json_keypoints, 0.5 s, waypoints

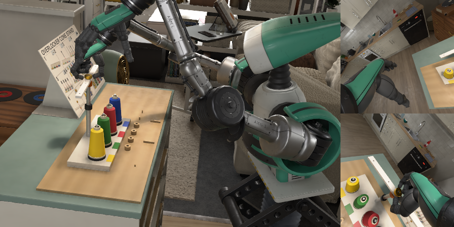R 634 -223 1102, -1 0 -100, 98 22 0, 16, tips 17 25 107, 17 69 108, 7 44 75, -10 40 66, -22 40 59. L 584 121 1296, 0 -1 -100, -100 0 0, 96, tips 15 12 123, 21 -106 124, 4 -106 125, -13 -107 122, -28 -104 102. Base. Camera 602 1126 1627, -17 -89 -43, -99 15 8
{"right": {"points": [634.5, -223.7, 1222.2, 616.1, -227.2, 1102.3, 651.6, -219.2, 1102.1], "thumb": [16.8, 24.9, 106.7], "index": [17.3, 69.1, 107.8], "middle": [6.6, 43.6, 74.6], "ring": [-10.0, 40.2, 66.3], "little": [-21.6, 39.7, 59.1]}, "left": {"points": [583.7, 121.4, 1416.2, 526.1, 120.6, 1296.0, 642.1, 120.7, 1296.4], "thumb": [15.1, 12.0, 123.1], "index": [21.1, -105.7, 124.2], "middle": [4.0, -106.2, 125.3], "ring": [-12.5, -106.9, 121.5], "little": [-28.1, -104.4, 102.2]}, "base": [0.0, 0.0, 0.000]}

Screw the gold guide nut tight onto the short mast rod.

{"right": {"points": [635.3, -223.8, 1221.2, 617.4, -229.8, 1101.3, 651.7, -217.2, 1101.1], "thumb": [16.7, 25.0, 106.7], "index": [17.7, 68.7, 107.8], "middle": [6.6, 43.6, 74.8], "ring": [-10.0, 40.5, 66.4], "little": [-21.3, 40.2, 59.0]}, "left": {"points": [583.6, 121.2, 1416.2, 526.0, 120.4, 1296.0, 642.0, 120.6, 1296.4]}}
